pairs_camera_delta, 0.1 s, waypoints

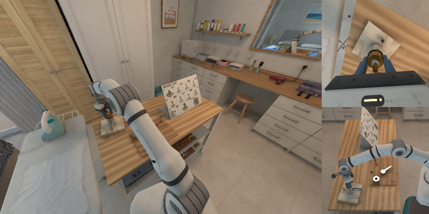R -387 56 791, 0 77 63, 46 -56 69, 44. Base. Camera 683, 0 -77 -64

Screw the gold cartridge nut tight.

position x=+1 y=+0 z=+0 rotation rx=-0.5 ry=-0.4 rz=-0.2 grip=+12 | base forward=+0 left=+0 turn_left=+0.0
